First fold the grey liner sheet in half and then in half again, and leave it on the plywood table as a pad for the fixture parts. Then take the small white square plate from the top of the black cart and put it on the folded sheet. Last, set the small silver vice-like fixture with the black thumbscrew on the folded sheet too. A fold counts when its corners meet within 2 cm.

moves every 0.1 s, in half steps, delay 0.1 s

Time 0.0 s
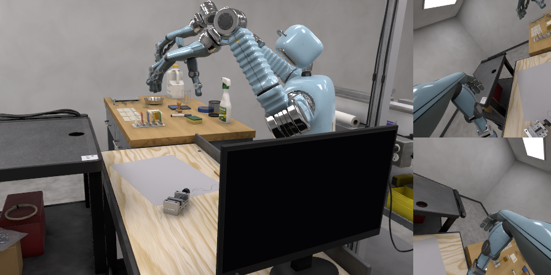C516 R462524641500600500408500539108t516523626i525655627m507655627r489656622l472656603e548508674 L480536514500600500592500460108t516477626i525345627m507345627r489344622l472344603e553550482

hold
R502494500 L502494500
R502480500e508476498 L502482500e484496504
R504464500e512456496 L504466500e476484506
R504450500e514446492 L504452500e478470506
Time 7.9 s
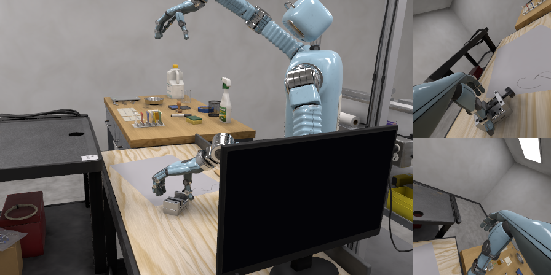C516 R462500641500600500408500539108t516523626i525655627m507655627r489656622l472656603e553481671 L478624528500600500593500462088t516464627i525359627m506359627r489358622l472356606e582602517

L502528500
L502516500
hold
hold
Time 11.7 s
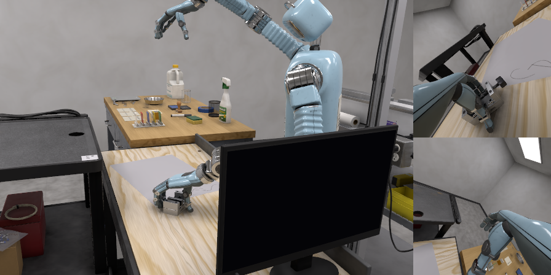C516 R462500641500600500408500540108t516523626i525655627m507655627r489656622l472656603e553481671 L478634528500600500593500462079t516458627i525363627m506363627r489362622l472360607e584604520

Lt500495500i500506500m500506500r500505500l500504500
Lt500495500i500506500r500505500l500504500
Lt500495500i500506501m500505501r500505500l500504500
Lt499500500i500506501m500505501r500505500l500504500
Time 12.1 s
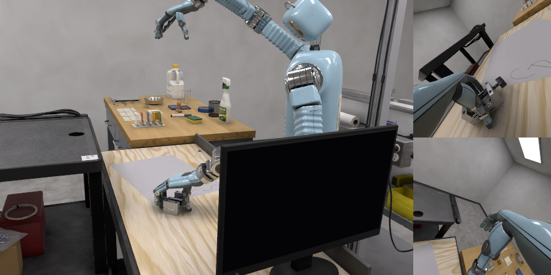C516 R462500641500600500408500540108t516523626i525655627m507655627r489656622l472656603e553481671 L478634528500600500593500462067t517453628i525369627m506369627r489368622l473365607e584604520

Li500506501m500505501r500505500l500504500
Li500505500m500505500r500505500l500504500
Lt500501500i500505500m500505500r500505500l500504500
Li500501500m500505500r500505500l500504500
Lt500495500i500503500m500501499r500505500l500506500
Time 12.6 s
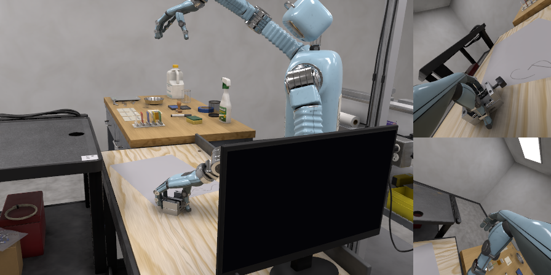C516 R462500641500600500408500540108t516523626i525655627m507655627r489656622l472656603e553481671 L478634528500600500593500462061t516453628i525376627m506376627r489376622l473372607e584604520

Lt500488500i499506500m500502499
Lt501483500i499510500m500503499
Li499510500m500504500
L500498498t500485500i500513500m500508500r500503500l500503500
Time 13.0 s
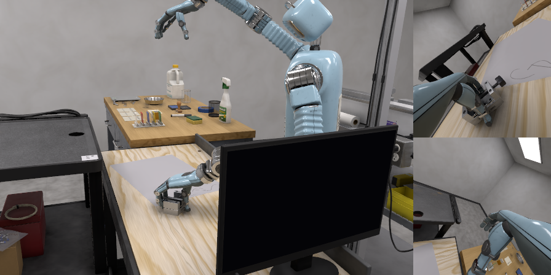C516 R462500641500600500408500539108t516523626i525655627m507655627r489656622l472656603e553481671 L479634528500600500593500462056t516448628i524376627m506376627r489377622l473377607e584604519

L498484496
L496468490500496500500i499514499m500508499r500504500l500501500
L490464474500490500500l500501500
L488468456500484500500
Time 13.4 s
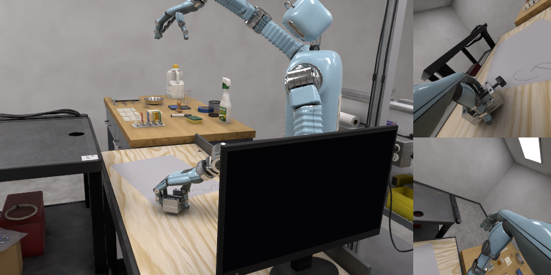C516 R462500641500600500408500539108t516523626i525655627m507655627r489656622l472656603e553481671 L478630526501600500593500464053t517446629i525376628m506377628r489377622l473378606e583603518

L486480446500480500500
L486492440498478500500
L484498438498478500500
L484496440500478502500e486500502
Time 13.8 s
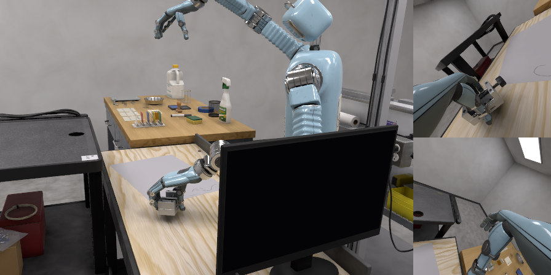C516 R462500641500600500408500539108t516523626i525655627m507655627r489656622l472656603e553481671 L475627513501600500598499479053t517446629i524376628m506377628r489377623l473378606e581602516

L484494440500478502500e484502504
L486498440498478500500
L488508446498480500500
L490518456500482502500
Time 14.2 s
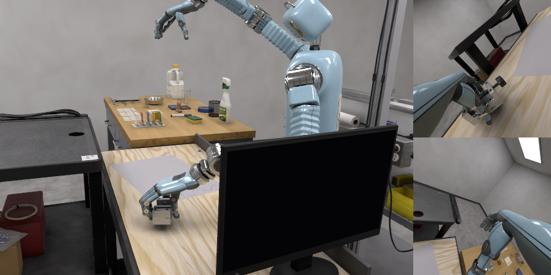C516 R462500641500600500408500539108t516523626i525655627m507655627r489656622l472656603e553481671 L471628500501600500600499496053t517446629i524376628m506377628r489377623l473378606e577602516

L494524474
L498524490498496500500
L500512498t498488499
hold
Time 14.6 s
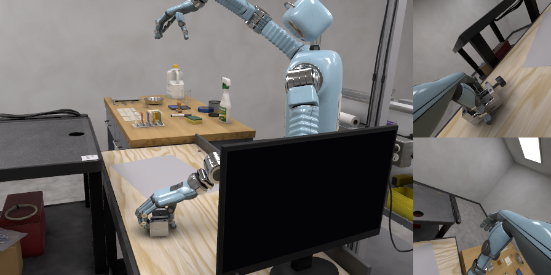C516 R462500641500600500408500539108t516523626i525655627m507655627r489656622l472656603e553481671 L470633495501600500600499503053t517446629i524376628m506377628r489377623l473378606e576602517

hold
L502498502
hold
L502498502
L502498502
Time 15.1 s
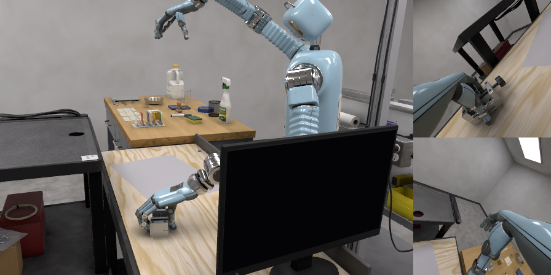C516 R462500641500600500408500539108t516523626i525655627m507655627r489656622l472656603e553481671 L470633495501600500600499502053t515446629i524376628m506377628r489377623l472377606e576602517

hold
hold
L500502502t500494500i500507500m500504500r500502500l500501500
L500504502t501500500i500500501m500501500r500501500l500500499
Lt500502500i500498500m500498500r500498500l500498500
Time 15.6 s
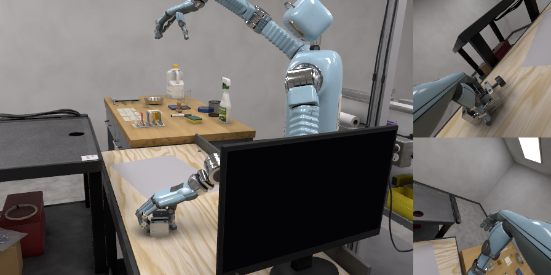C516 R462500641500600500408500539108t516523626i525655627m507655627r489656622l472656603e553481671 L470634495500600500600500502054t515447629i524376628m506377628r489377623l472378606e576602517

Lt500503500i500495500m500495500r500495500l500497500
Lt500510499i500488499m500488500r500485500l500486501
Lt500516498i500482499m500483499r500484499l501484501
L502502500t500516498i500483499m500487500r500488499
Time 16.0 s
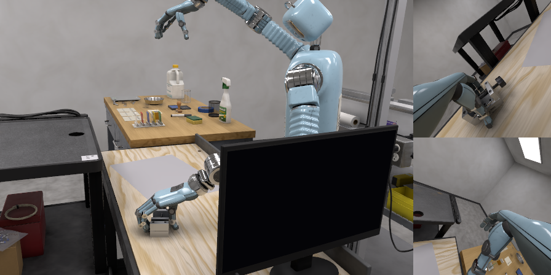C516 R462500641500600500408500539108t516523626i525655627m507655627r489656622l472656603e553481671 L470634495500600500600500502069t516454628i524368628m506369628r489367623l472368607e576603517

Lt500506499i500491499m500491499
Lt500499500i501500500m500495500l499496499
Li500504501
Lm500498500
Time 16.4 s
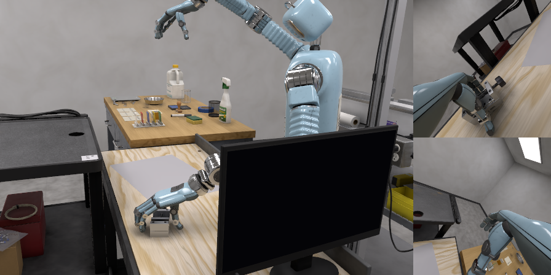C516 R462500641500600500408500540108t516523626i525655627m507655627r489656622l472656603e553481671 L470634495500600500600500502090t516463627i525357627m506357627r489359622l473358607e577603517

Lm501500500l500499500
L500484500t500503499i500497500m500497500r500496500l500496500
L500452500m500499500
L498422502500498500500i500497500m500500501
L498406510m500501500
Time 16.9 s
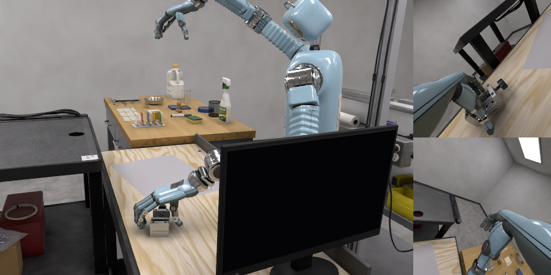C516 R462500641500600500408500540108t516523626i525655627m507655627r489656622l472656603e553481671 L470629495501600500600499502091t516463627i525357627m507355627r489356622l472353606e576602516

L496420534502506500500t500502500m500501500
L494452568502520500500i500501500e482496496
L492478592500528500500e484504508
L490492600500530500500e484506512
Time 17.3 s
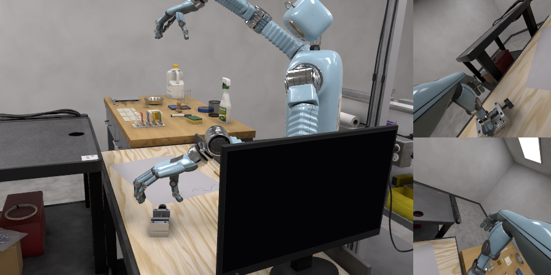C516 R462500641500600500408500539108t516523626i525655627m507655627r489656622l472656603e553481671 L469613503500600500600500497092t516465627i525356627m507356627r489356622l472353606e572599512

L490498602500528500500
L492498602502528500500
L492500602502528500500
L490504602502528500500
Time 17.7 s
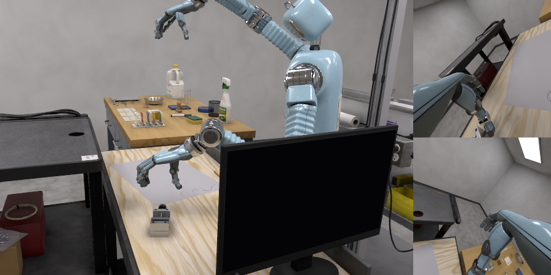C516 R462500641500600500408500540108t516523626i525655627m507655627r489656622l472656603e553481671 L467612525500600500597500475093t516465627i525357627m507356627r489356622l472353606e569601515

L490508600502528500500
L490510600502528500500e470510528
L488514600500526500500
L488514600500526500500
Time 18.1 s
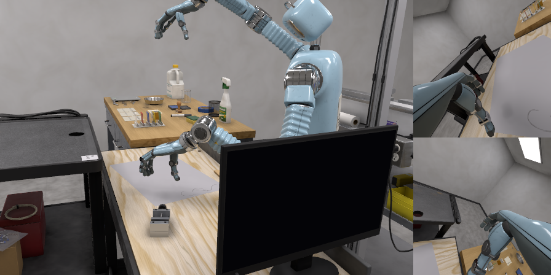C516 R462500641500600500408500540108t516523626i525655627m507655627r489656622l472656603e553481671 L465614548500600500589500455093t516465627i525357627m507356627r489356622l472353606e562602520

L488514598502528502500
L488516598502528502500
L490516600502526500500
L488514600502526500500
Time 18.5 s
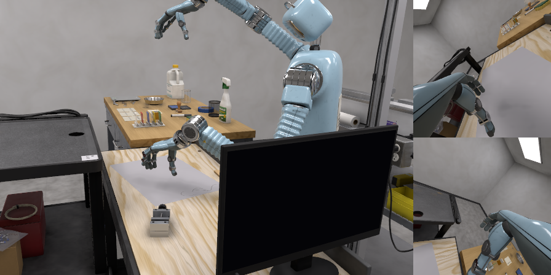C516 R462500641500600500408500540108t516523626i525655627m507655627r489656622l472656603e553481671 L462618570500600500578500437093t516465627i525357627m507356627r489356622l472353606e554603526

L488514598500528500500e458498544
L488516598500528500500e458498548
L490526584502522502500
L494544554502514502500
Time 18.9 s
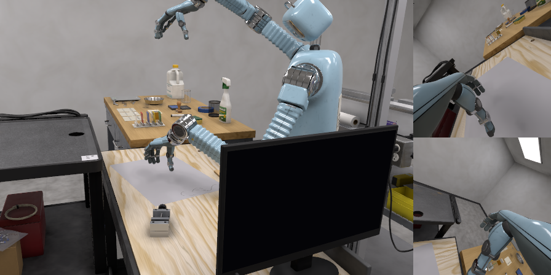C516 R462500641500600500408500540108t516523626i525655627m507655627r489656622l472656603e553481671 L459621592501600499563499422093t516465627i525357627m507356627r489356622l472353606e544602536

L498552528502508500500
L500548508
L500532500
L502514498
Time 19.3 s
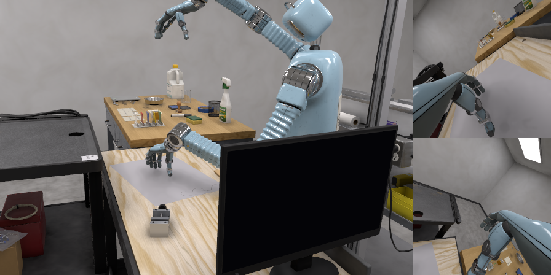C516 R462500641500600500408500539108t516523626i525655627m507655627r489656622l472656603e553481671 L458631600501600500557500418093t516465627i525357627m507356627r489356622l472353606e543603540

hold
hold
hold
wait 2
L498498500
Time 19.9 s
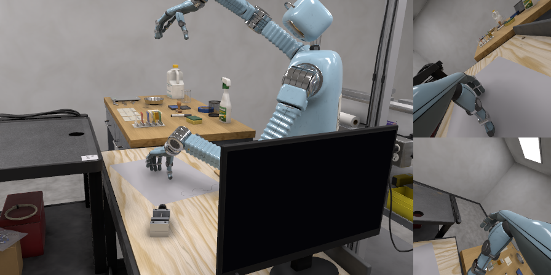C516 R462500641500600500408500539108t516523626i525655627m507655627r489656622l472656603e553481671 L458633600500600500557500418093t516465627i525357627m507356627r489356622l472353606e544603540

hold
hold
hold
L502502500
L502504500
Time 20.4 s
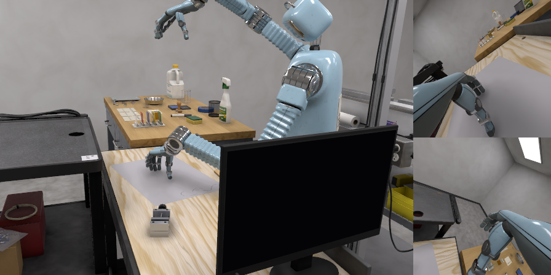C516 R462500641500600500408500539108t516523626i525655627m507655627r489656622l472656603e553481671 L458633600500600500557500418093t516465627i525357627m507356627r489356622l472353606e543603540

L500506500
L500506500
L500506500
L502508500
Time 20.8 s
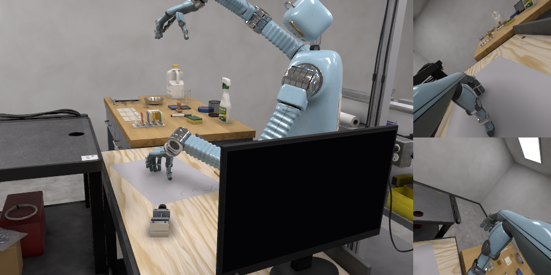C516 R462500641500600500408500540108t516523626i525655627m507655627r489656622l472656603e553481671 L458634600500600501557500418092t516465627i525357627m507356627r489356622l472353606e544603540

hold
Lm500500501
hold
Li500499500
hold
Lt501501500e496494484
Le486480454
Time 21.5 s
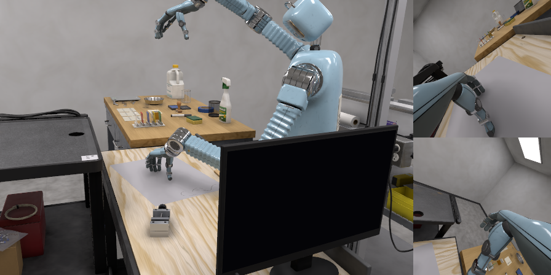C516 R462500641500600500408500539108t516523626i525655627m507655627r489656622l472656603e553481671 L458634600500600501557501418093t516465627i525356627m507356627r489356622l472353606e544603540

L500508498t501500499e476466436
Le472458434
Le470452438
Le466448444
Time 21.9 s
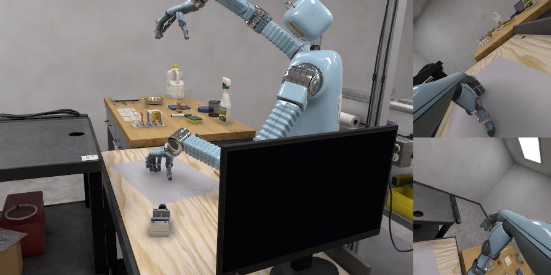C516 R463500641500600500408500539108t516523626i525655627m507655627r489656622l472656603e553481671 L458634600499600501557501418092t517465627i525356627m507357627r489356622l472353606e540597528

Lt500502499m500499501e466446450
Li500501500e464442458
Lt499503499e464442466
Le476460480
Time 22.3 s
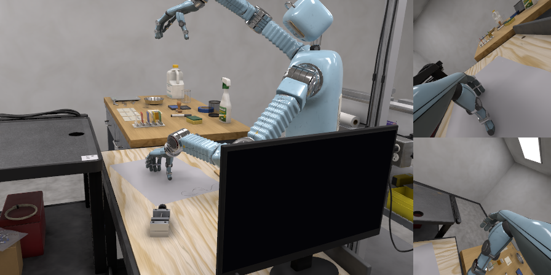C516 R462500641500600500408500540108t516523626i525655627m507655627r489656622l472656603e553481671 L458634600499600501557501418091t517464627i525356627m507356627r489356622l472353606e532585517

Lt499503499m499499501
Lt499503499
hold
Lt500503499
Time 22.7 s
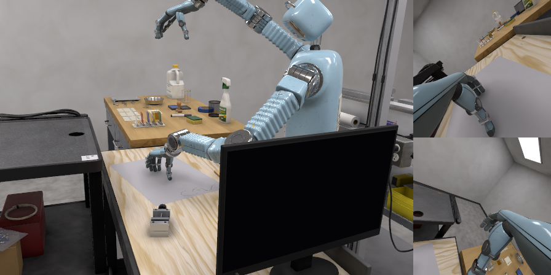C516 R462500641500600500408500540108t516523626i525655627m507655627r489656622l472656603e553481671 L458634600500600501557501418093t516466626i525357627m506357627r489356622l472353606e529580514

L496508496498498498500m500499501
L476508492496490498500
L452508488496480500500
L434510486498474500500t500501500
L430510486498468498500t500499500
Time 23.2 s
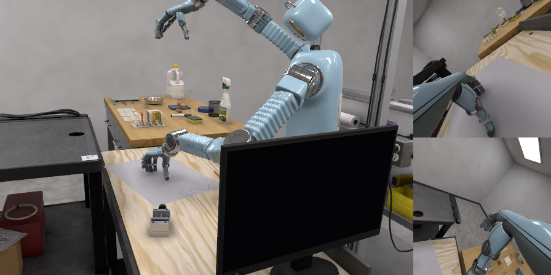C516 R463500641500600500408500540108t516523626i525655627m507655627r489656622l472656603e553481671 L453634599499600501563501422094t516466626i525357627m507356627r489356622l472353606e528581517

L450510488498464498500t500499500
L474510490496464498500
L486510492496462498500
L486510494498462500500
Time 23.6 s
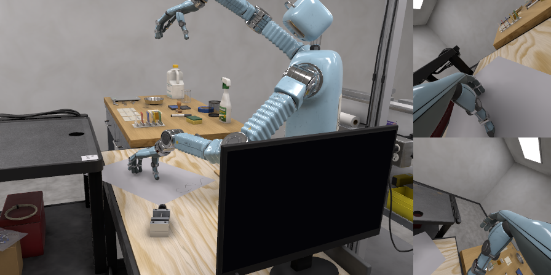C516 R462500641500600500408500540108t516523626i525655627m507655627r489656622l472656603e553481671 L442634598499600501580501440093t516466627i525357627m507355627r489356622l472353606e527585523

L486510492498462500500
L490510492496462498500
L494510494498462498500m499501501
L496510494498462498500
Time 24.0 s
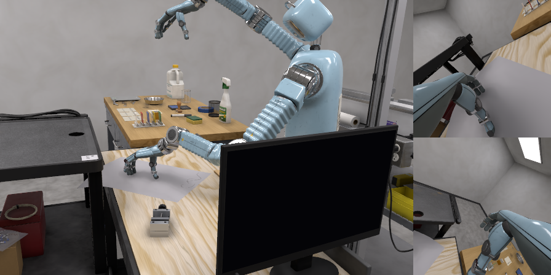C516 R462500641500600500408500539108t516523626i525655627m507655627r489656622l472656603e553481671 L439634597499600500593501464093t516465627i525357627m507355627r489356622l472353606e530592531

L502510492498462498500
L510510492498462498500m500502501
L518510492498462498500
L524510492498462498500
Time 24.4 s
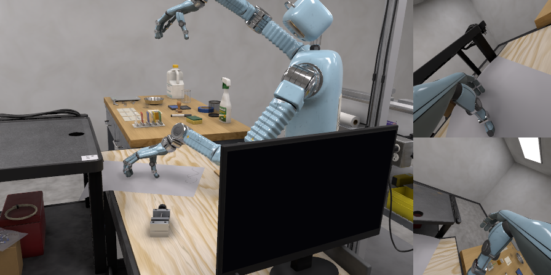C516 R462500641500600500408500540108t516523626i525655627m507655627r489656622l472656603e553481671 L439634596499600500600501492093t516465627i525357627m506355627r489356622l472353606e533597540

L526510492498462498500t501501500m500503501
L526510488498462498500
L534510480498464498500
L546510466498468498500t500501500
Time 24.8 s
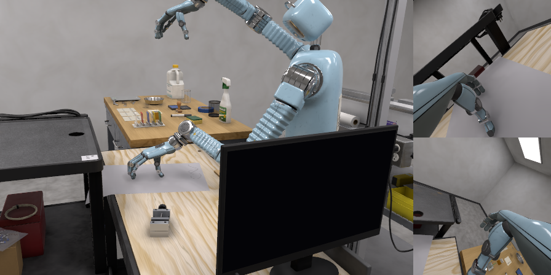C516 R462500641500600500408500539108t516523626i525655627m507655627r489656622l472656603e553481671 L444634594498600499598502520093t516466627i525357627m507355627r489356622l472353606e536601549

L554510448498472498500m499503500
L556508436500476498500
L550508428500486498500
L542508428
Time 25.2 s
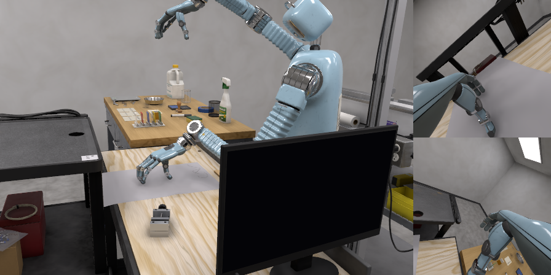C516 R462500641500600500408500540108t516523626i525655627m507655627r489656622l472656603e553481671 L454634584499600499592501540093t517467626i525357627m506357627r489356622l472353606e544605548

L532508438
L524508454t499499500m500500501
L514508474
hold
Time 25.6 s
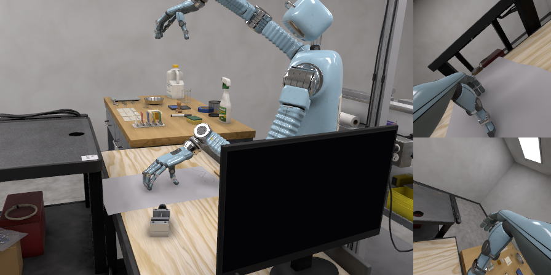C516 R462500641500600500408500539108t516523626i525655627m507655627r489656622l472656603e553481671 L461634572499600499591501541093t517467626i525357627m506358627r489356622l472353606e553606539

Lt499499500m500500501
L502508496
Lt499498500
L504508496498502498500m500499501
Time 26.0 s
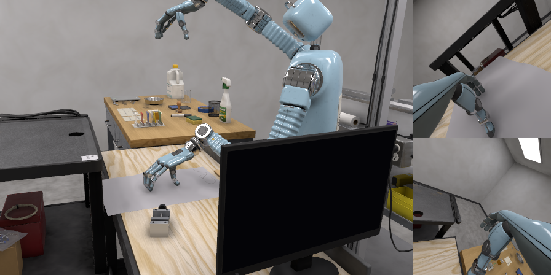C516 R462500641500600500408500540108t516523626i525655627m507655627r489656622l472656603e553481671 L462634571499600499591502541093t516466626i525357627m506357627r489356622l472353606e553606538

L506508496498504498500t500499500
L506510496500506500500
hold
L504510496500502498500
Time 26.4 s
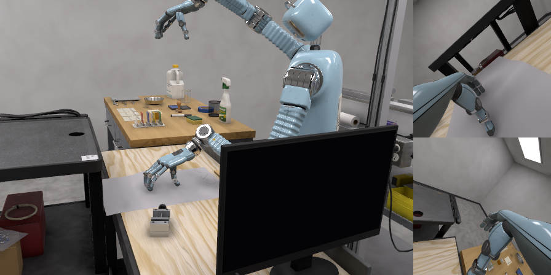C516 R462500641500600500408500540108t516523626i525655627m507655627r489656622l472656603e553481671 L462634571498600499592502538092t516465627i525357627m506356628r489356622l472353606e554606537

Lm500501500
Lt500501500
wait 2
Lt499501500
L504502498
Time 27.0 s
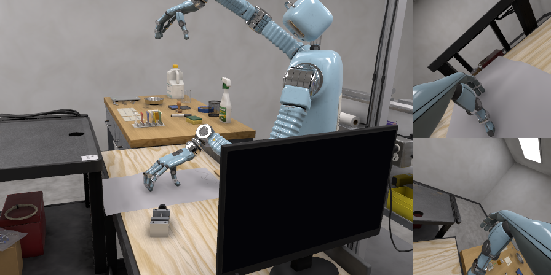C516 R462500641500600500408500539108t516523626i525655627m507655627r489656622l472656603e553481671 L462634570499600499593501538093t516465627i525357627m507356627r489356622l472353606e554606536

L502472498500500498500
L488444494502500500500
L456450484502500504500
L426476472500500508500t501500500
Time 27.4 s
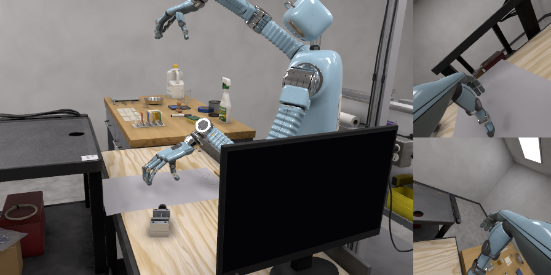C516 R462500641500600500408500539108t516523626i525655627m507655627r489656622l472656603e553481671 L460627569499600500593501538093t516466627i525357627m507357628r489356622l472353606e552606536

L408494466500502512500
L406506464500502514500e460478488
L406510462498500516500e460478492
L406510462498500516500
